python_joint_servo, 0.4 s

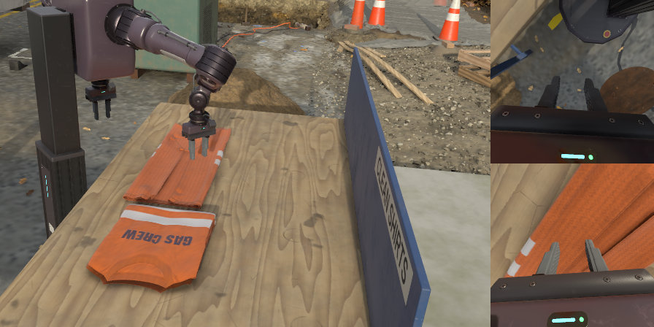R joints 63 72 -100 127 -65 -27 50, 281 -260 77, 0 0 -100, -100 1 0, 40. L joints 51 85 -109 142 -49 -44 41, 156 251 78, 0 -1 -100, -100 0 0, 38. Torso joints 842. Base. Camera -686 -1694 867, 57 70 -43, 79 -61 5
right.servo_j([1.106, 1.262, -1.749, 2.222, -1.128, -0.475, 0.870])
right.gripper.move(0.040)
left.servo_j([0.892, 1.475, -1.895, 2.486, -0.854, -0.775, 0.712])
left.gripper.move(0.038)
torso.move(0.842)
base.move(0.000, 0.000, 0.000)

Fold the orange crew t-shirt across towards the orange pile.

right.servo_j([1.106, 1.263, -1.749, 2.221, -1.127, -0.474, 0.869])
left.servo_j([0.893, 1.473, -1.894, 2.485, -0.858, -0.774, 0.716])
base.move(-0.003, -0.003, 0.061)
